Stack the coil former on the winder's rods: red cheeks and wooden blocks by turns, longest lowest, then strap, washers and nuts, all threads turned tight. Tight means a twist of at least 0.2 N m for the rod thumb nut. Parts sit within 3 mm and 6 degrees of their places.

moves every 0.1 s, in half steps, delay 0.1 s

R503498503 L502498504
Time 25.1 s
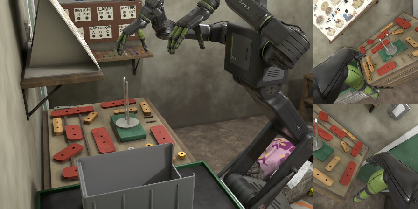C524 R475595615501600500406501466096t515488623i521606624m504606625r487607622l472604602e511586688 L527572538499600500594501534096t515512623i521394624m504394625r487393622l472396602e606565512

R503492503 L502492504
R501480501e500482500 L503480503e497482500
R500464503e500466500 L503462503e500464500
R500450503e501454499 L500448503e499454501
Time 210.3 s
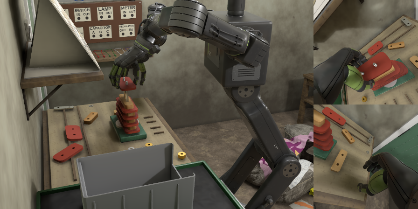C524 R476629606500600500401500485044t515517624i521577626m504576625r488577622l472579609e501566686 L473606545499600500596501529051t515485624i521419626m504419625r487419622l473415610e524539482

L501518499
L504534498
L504544498
L503544500
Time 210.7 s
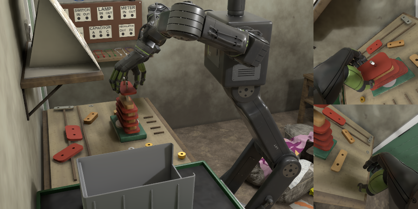C524 R476629606500600500401500485044t515517624i521577626m504576625r488577622l472579609e501566686 L473613545499600500596501529051t515485624i521419626m504419625r487419622l473415610e522543482

L503540500e488518505
L503530500e490512508
L503518500
L503510500
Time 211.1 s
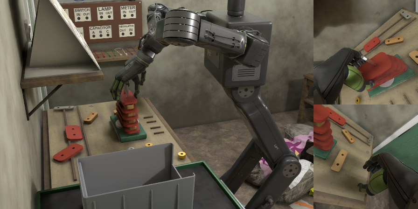C524 R476629606500600500401500485044t515517624i521577626m504576625r488577622l472579609e501566686 L473620545499600500596501529051t515485624i521419626m504419625r487419622l473415610e520546483

hold
L501500499
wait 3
Lt500494500i500503500m500502500r500501500
Lt500501500i500501500m500501500r500501500
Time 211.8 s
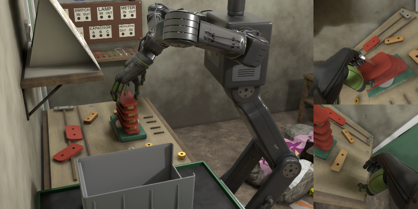C524 R476629606500600500401500485044t515517624i521577626m504576625r488577622l472579609e501566686 L473621545499600500596501529052t515486624i521419626m504419625r487419622l473415610e520546483

Lt500502500i500498500m500498500r500498500l500498500
Lt500504500i500495500m500495500r500495500l501499500
L503500500t500511500i500489500m500489500r500489500l500494499
Lt500513500i500490500m500490500r500489500l500493498
Lt500509500
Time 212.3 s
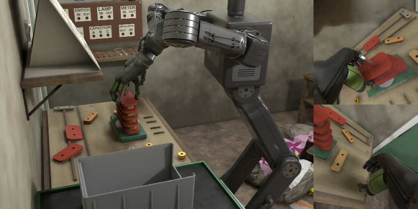C524 R476629606500600500401500485044t515517624i521577626m504576625r488577622l472579609e501566686 L473621545499600500596501529063t515491624i521413626m504413625r487413622l473412609e520546483

Ll500496499
hold
hold
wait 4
R501498499500504500500 L504488493
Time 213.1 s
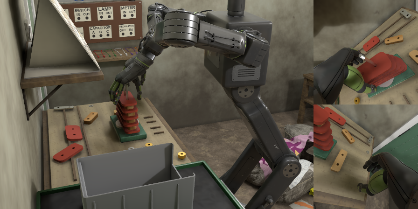C524 R476629606500600500401500485044t515517624i521577626m504576625r488577622l472579609e501566686 L473621545499600500596501529078t515500624i521407626m504407625r487406622l473407608e520546483

R500500494500512500500 L508470483
R501502490500520500500 L508458464
R501504484500526500500 L509458446500504500500
R500504482500530500500 L507466423500506500500e565496437
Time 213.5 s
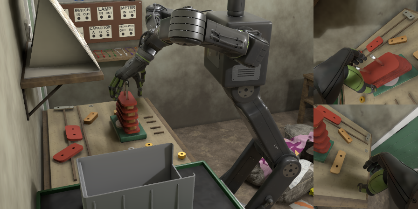C524 R476630605500600500400500498044t515517624i521577626m504576625r488577622l472579609e498567680 L474614538499600500596501528078t515500624i521407626m504407625r487406622l473407608e527544476

R499506480500534500500 L506476403500508500500e581510425
R499506480501536501500 L506486392500510500500e590524425
R500506482501536501500 L506496389500510500500e591534432
R499504483500536500500 L503498392500510500500
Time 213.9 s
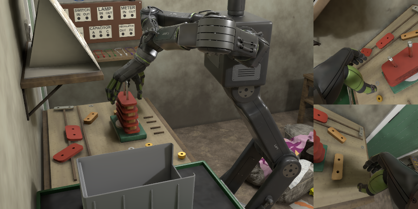C524 R475631601500600500402500521044t515517624i521577626m504576625r488577622l472579609e493568672 L475611519499600500597501522078t515500624i521407626m504407625r487406622l473407608e541546464

R499508483500536500500e479506446 L503500401500510500500
R498508485500536500500e481490440 L503500416500508500500
R498506485500536500500e484480440 L502500435499506499500
R498506485500536500500e487480443 L502500459499504499500
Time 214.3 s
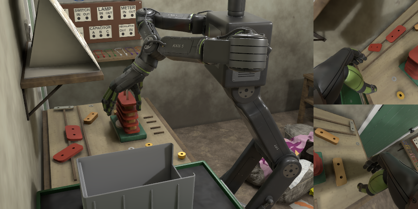C524 R474633596500600500413500550044t515517624i521577626m504576625r488577622l472579609e487567657 L475611497500600500599500516078t515500624i521407626m504407625r487406622l473407608e560556453

R498508485499536501500e490484442
R498508485499536501500e492484449 L501498499
R498508485500538500500e493486448
R499510483500538500500e496486445
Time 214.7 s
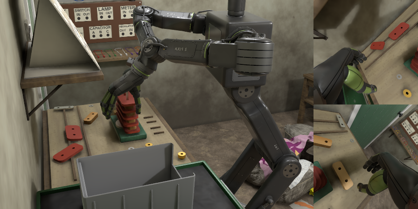C524 R473635592500600500430500572044t515517624i521577626m504576625r488577622l472579609e485564646 L475611495500600500599500515078t515500624i521407626m504407625r487406622l473407608e562556453

R499510483500536500500e498490452
R499510483500534500500
R501510484500534500500
R499514486500532500500 L502496504
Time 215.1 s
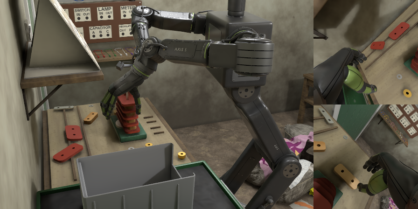C524 R473638589500600500449500586044t515517624i521577626m504576625r488577622l472579609e485564638 L475612494500600500599500515078t515500624i521407626m504407625r487406622l473407608e562557453

R499518489500528500500
R501520490499520501500
R501522496499512501500
R503518500500506500500
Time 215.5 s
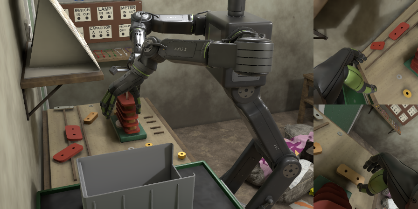C524 R473643586500600500467500594044t515517624i521577626m504576625r488577622l472579609e484570632 L475611495500600500599500515078t515500624i521407626m504407625r487406622l473407608e562557453

R501510501
hold
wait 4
R502496504 L502496504
hold
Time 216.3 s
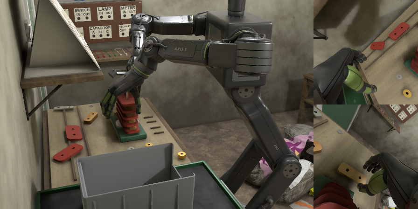C524 R473644586500600500468500595044t515517624i521577626m504576625r488577622l472579609e484571631 L475611495500600500599500515078t515500624i521407626m504407625r487406622l473407608e562557453

hold
L502498504
hold
hold
R506498500500502500500
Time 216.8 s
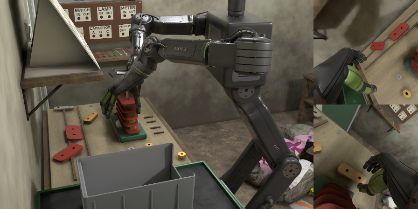C524 R473644586500600500468500595044t515517624i521577626m504576625r488577622l472579609e484571631 L475611495500600500599500515078t515500624i521407626m504407625r487406622l473407608e561556453

R507502498
R506514497
R503526500
R503530503
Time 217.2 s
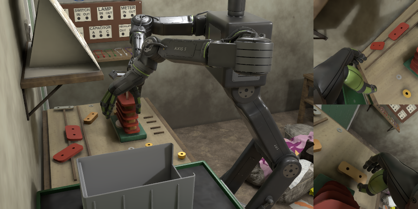C524 R473647585500600501468499595044t515517624i521577626m504576625r488577622l472579609e485573630 L475611495500600500599500515078t515500624i521407626m504407625r487406622l473407608e561556453

R503526503
R501514501
L503496503
hold
